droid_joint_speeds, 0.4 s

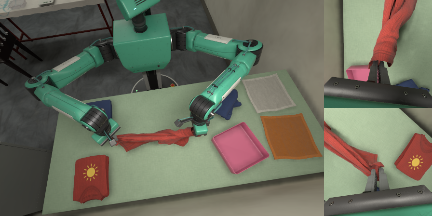R joints 110 40 -94 94 -82 92 10, 636 -200 249, 18 0 -98, 69 -71 12, 7. L joints 115 38 -100 91 101 -88 -39, 656 199 252, 19 0 -98, -98 1 -19, 3. Torso joints 479. Base. Camera 816 58 947, -41 0 -91, 13 99 -6

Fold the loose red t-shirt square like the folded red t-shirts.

[-0.03, 0.15, -0.05, 0.39, -0.04, -0.08, 0.02, 0.94, -0.04, 0.14, -0.03, 0.37, -0.11, 0.10, 0.22, 1.00, 0.000, 0.000, 0.000, 0.000]
